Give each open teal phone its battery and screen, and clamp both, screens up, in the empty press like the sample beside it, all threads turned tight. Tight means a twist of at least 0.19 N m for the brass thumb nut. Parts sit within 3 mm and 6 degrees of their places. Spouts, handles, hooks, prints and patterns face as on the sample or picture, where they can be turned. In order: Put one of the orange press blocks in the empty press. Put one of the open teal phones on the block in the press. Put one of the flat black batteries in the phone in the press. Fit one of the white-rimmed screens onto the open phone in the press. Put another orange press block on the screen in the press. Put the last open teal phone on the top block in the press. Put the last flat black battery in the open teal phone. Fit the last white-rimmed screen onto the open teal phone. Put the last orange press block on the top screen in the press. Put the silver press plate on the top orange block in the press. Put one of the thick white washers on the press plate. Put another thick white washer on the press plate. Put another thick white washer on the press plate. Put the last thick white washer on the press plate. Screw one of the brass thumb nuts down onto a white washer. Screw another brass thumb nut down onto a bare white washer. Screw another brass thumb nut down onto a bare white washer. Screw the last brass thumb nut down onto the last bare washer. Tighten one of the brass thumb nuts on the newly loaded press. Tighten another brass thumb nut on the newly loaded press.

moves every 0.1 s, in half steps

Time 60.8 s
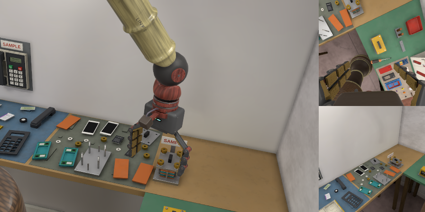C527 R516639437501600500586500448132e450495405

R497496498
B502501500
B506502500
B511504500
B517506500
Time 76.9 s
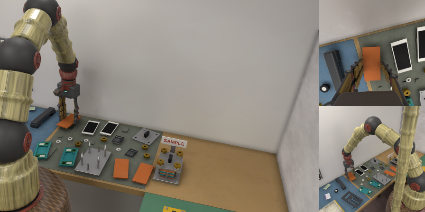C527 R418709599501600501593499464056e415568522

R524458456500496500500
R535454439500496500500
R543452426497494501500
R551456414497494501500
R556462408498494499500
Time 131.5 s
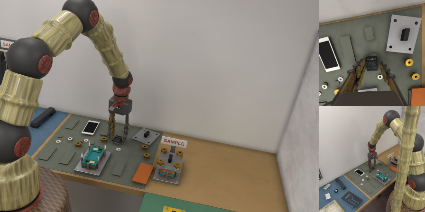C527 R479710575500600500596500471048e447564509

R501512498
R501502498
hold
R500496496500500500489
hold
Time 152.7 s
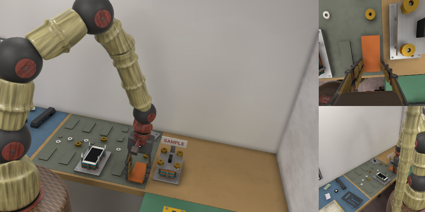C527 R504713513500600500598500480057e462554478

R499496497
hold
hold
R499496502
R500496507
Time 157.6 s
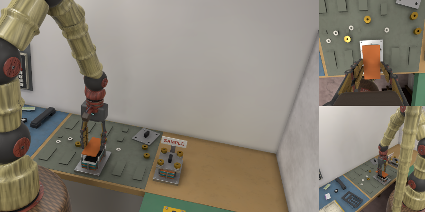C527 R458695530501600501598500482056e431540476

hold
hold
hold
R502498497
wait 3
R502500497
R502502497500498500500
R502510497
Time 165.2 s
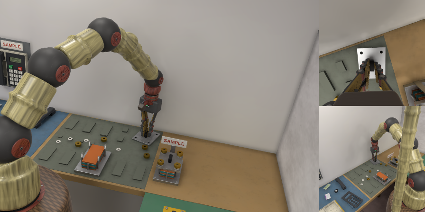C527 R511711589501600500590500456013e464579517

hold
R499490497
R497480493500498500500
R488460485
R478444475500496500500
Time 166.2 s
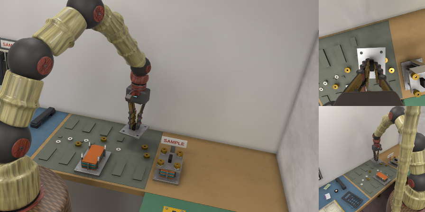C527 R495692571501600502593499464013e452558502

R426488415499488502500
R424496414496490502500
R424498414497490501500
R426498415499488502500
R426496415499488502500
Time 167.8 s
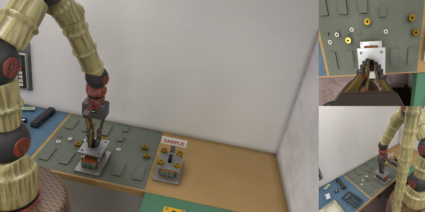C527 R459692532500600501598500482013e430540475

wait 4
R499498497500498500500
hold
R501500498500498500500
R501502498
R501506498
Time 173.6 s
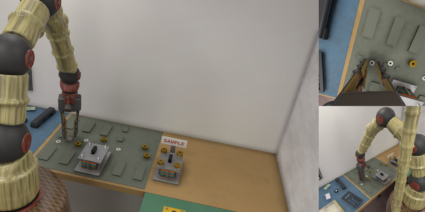C527 R426709567500600500598500518028e420556505

R502518497
R500512496
hold
hold
hold
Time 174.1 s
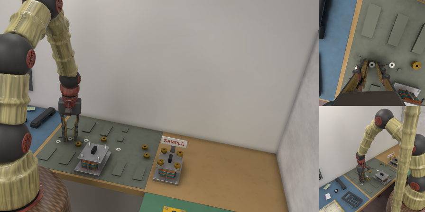C527 R426713567500600500598500518028e420558507

R501498498500500500487
hold
hold
hold
hold
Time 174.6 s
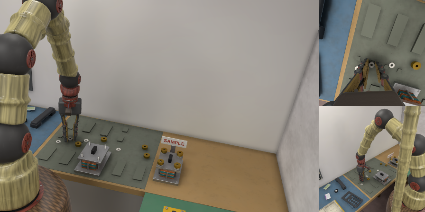C527 R427713568500600500598499518019e420558507

hold
Re500498512
hold
R499498497500498500496
hold
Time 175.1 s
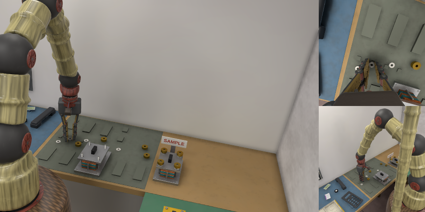C527 R426713567501600500598499519018e420557508

hold
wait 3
R502490497
R502480497
R506462494502502501500
R513448487500504500500
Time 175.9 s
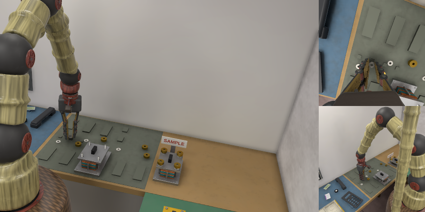C527 R427708567500600501598500518018e420555505

R526436473500508500500
R537436462500512500500
R553446452500516500500
R563464443498518499500
R567480436498518499500
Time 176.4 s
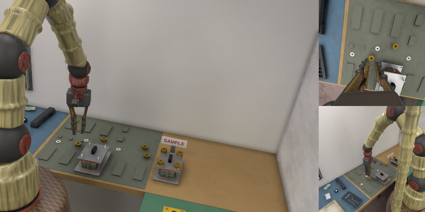C527 R440695555500600501600500506018e424545491

R567492436498518499500
R557496446498516499500
R545498457498514499500
R530498469499510497500
R519498481
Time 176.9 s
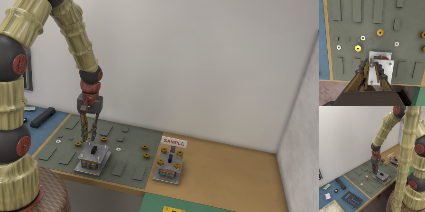C527 R452695544501600500600499493018e429543484

R509498489500502500500
hold
hold
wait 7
R499498497
R499502497
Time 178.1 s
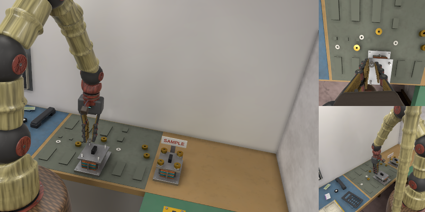C527 R452695543500600500600500493018e430543484

R499506497
R501510498
R501514498
R502516497
R502512497
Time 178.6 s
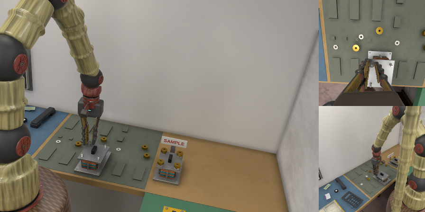C527 R452699543500600500600500493018e431545486

R501506498
R499502497500500500510
R499500497500500500507
hold
hold
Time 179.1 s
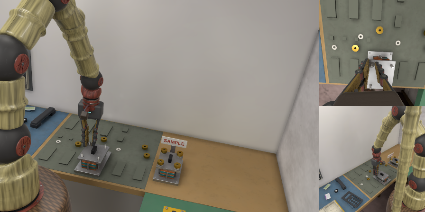C527 R452700543500600500600500493021e431545487

hold
hold
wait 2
R501490498
R501480498
R499468497
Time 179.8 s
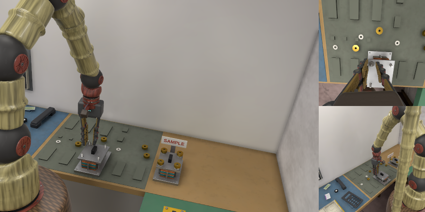C527 R452698543500600500600500493025e431544486

R496462500
R482468506500496500500
R469482512500492500500
R454492521500486500500
R438496528500482500500
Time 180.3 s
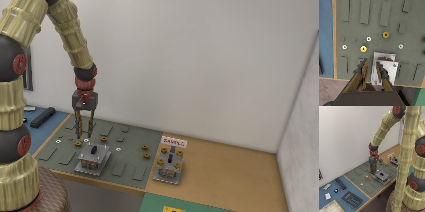C527 R444693547501600500600499500025e427542484

R422502535500478500500
R412512540502476501500
R411528542501476503500
R416542538501478503500
R429550532502482501500
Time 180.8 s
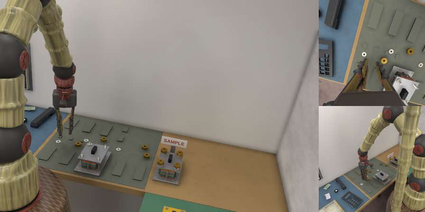C527 R422700558501600500598499521025e418546494

R446550523502486501500
R466538514501490503500
R479522508501494503500
R492508502502496501500
R498500499
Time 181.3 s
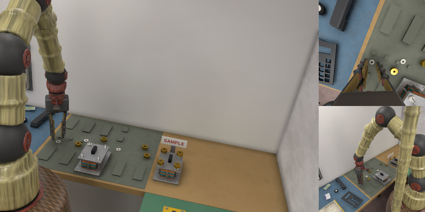C527 R415708562501600500596499528025e414552502

hold
hold
hold
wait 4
R499502497
R499508497
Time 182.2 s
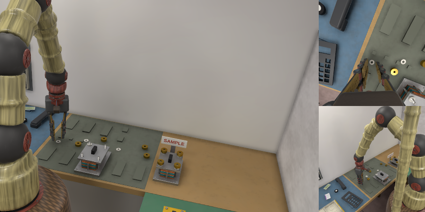C527 R415709561501600500596499528025e414553502

R501518498
R501522498
R502520497
R501512498
hold
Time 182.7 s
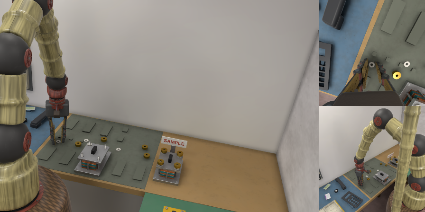C527 R415714562501600500596499528025e414556505

R499498497
hold
R500498496500500500491
hold
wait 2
R501498498
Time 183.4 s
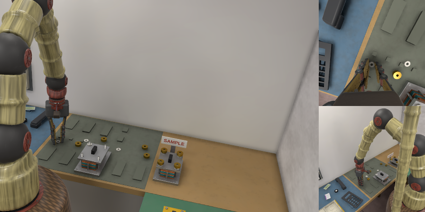C527 R415714561501600500596499528018e414556505

R501498498500500500496
hold
hold
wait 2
R502490497
R503480495500502500500
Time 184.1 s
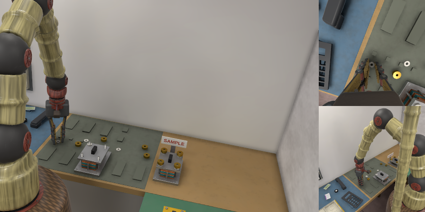C527 R415713561501600500596499528018e414556505

R511462486502504501500
R521448473500508500500
R534434460500512500500
R543430449500514500500
R556438436500518500500
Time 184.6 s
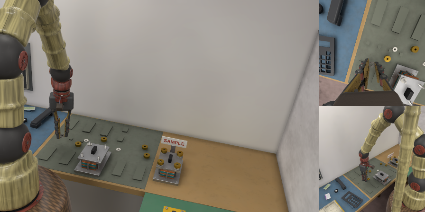C527 R423699552500600501598500518018e417546492

R565452425498522499500
R571470419498524499500
R572484417498524499500
R567494421498522499500
R562496430497520498500
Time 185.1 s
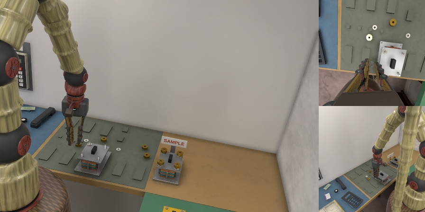C527 R441693532500600501600500498018e423539475

R551498440497516498500
R541500452498512499500
R525506466498508499500
R517508480499506497500
hold
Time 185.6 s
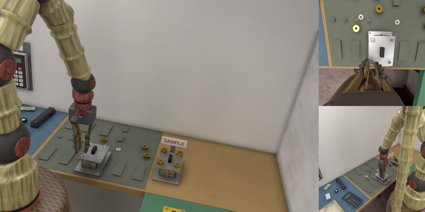C527 R449695523501600500599499489018e426538470

R503500495
hold
hold
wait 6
R501498498
R501502498
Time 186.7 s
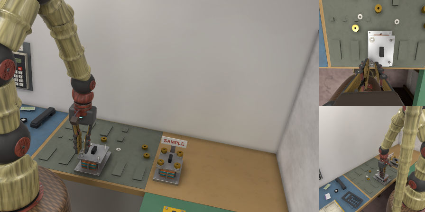C527 R449695523501600500599499489018e426538471

R501506498
R501512498
R501514498
R499514497
R499512497
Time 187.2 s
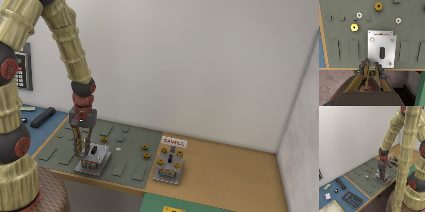C527 R449699523501600500599499489018e427540474

R500508496
R501504498500500500510
R501500498500500500507
hold
hold
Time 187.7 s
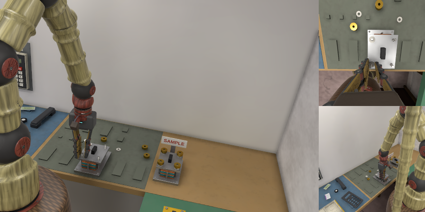C527 R449700523501600500599499489022e428541475

hold
hold
hold
hold
R501490498
R501480498
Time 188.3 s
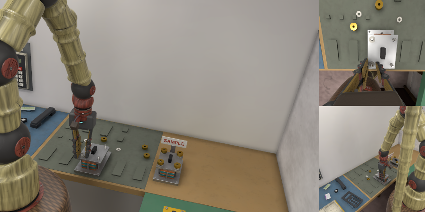C527 R449700523501600500599499489025e428540475

R505468503
R513462510502502501500
R524468522
R536480534500504500500
R549492551500506500500
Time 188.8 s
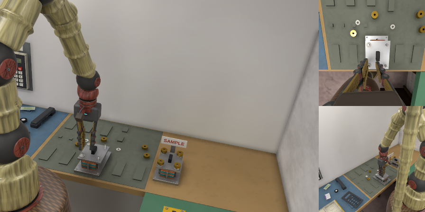C527 R453693528501600501599499487025e428538473

R559498564500506500500
R568504572500506500500
R573512575500508500500
R573528573501508498500
R565544566501506498500
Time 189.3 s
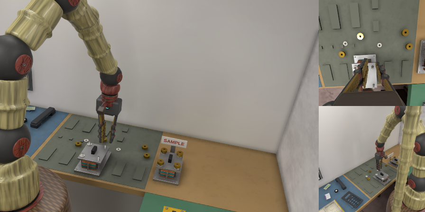C527 R471696547500600499598500481025e439547488

R554552554503506499500
R542550542
R528536527504502498500
R515522514502502497500
R507506504
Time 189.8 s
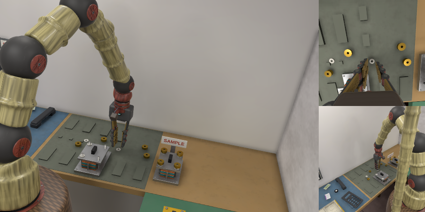C527 R481708558500600500597500477025e448557500

hold
R501496498
hold
hold
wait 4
R500502500
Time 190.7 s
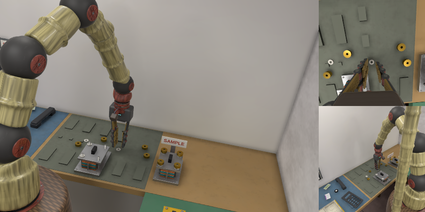C527 R481708558501600500597499477025e448558500

R500508500
R499518497
R499522497
R499520497
R501512498
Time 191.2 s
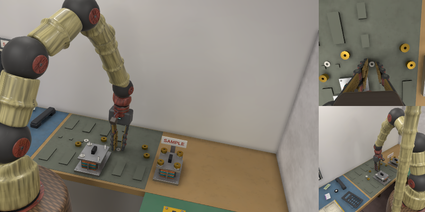C527 R481713558501600500597499477025e449561502

R501504498
hold
hold
R500498496500500500491
R500500496
hold
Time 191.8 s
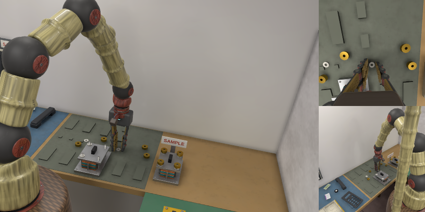C527 R481714558501600501597499477025e449561503

hold
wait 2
R501498498
hold
R501498498500500500496
hold
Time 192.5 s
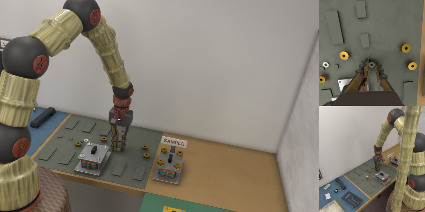C527 R481714558501600500597499477018e449561503

hold
hold
hold
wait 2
R499490497
R499480497
